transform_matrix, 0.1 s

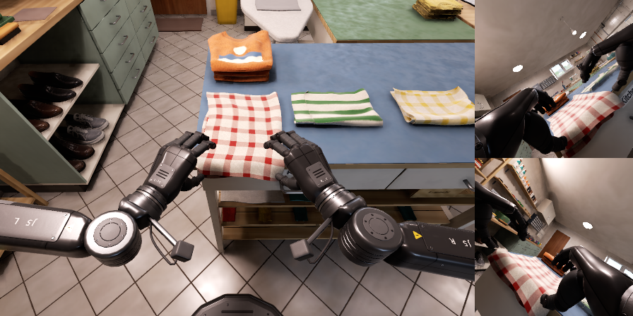R 424 -83 913, 67 36 -65, 57 31 76, 61, tips 15 9 124, 21 85 125, 4 85 125, -13 86 121, -28 88 110. L 423 72 913, 67 -35 -65, -58 30 -76, 61, tips 15 -9 124, 21 -85 126, 4 -85 125, -13 -85 122, -28 -88 110. Base. Head 0 46. Camera 123 0 1307, 62 0 -79, 0 -100 0
right matrix: -0.474 0.574 0.667 0.424 0.880 0.307 0.361 -0.083 0.002 0.759 -0.651 0.913; gripper: 0.061; thumb: 0.015 0.009 0.124; index: 0.021 0.085 0.125; middle: 0.004 0.085 0.125; ring: -0.013 0.086 0.121; little: -0.028 0.088 0.110
left matrix: -0.461 -0.580 0.672 0.423 -0.887 0.300 -0.350 0.072 0.001 -0.758 -0.653 0.913; gripper: 0.061; thumb: 0.015 -0.009 0.124; index: 0.021 -0.085 0.126; middle: 0.004 -0.085 0.125; ring: -0.013 -0.085 0.122; little: -0.028 -0.088 0.110
base: 0.000 0.000 0.000
head: -0.001 0.799

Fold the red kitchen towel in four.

right matrix: -0.472 0.567 0.675 0.423 0.882 0.302 0.363 -0.084 0.002 0.767 -0.642 0.889; ring: -0.013 0.085 0.122
left matrix: -0.463 -0.572 0.677 0.422 -0.887 0.296 -0.355 0.072 0.003 -0.765 -0.644 0.889; index: 0.021 -0.084 0.126; middle: 0.004 -0.084 0.125
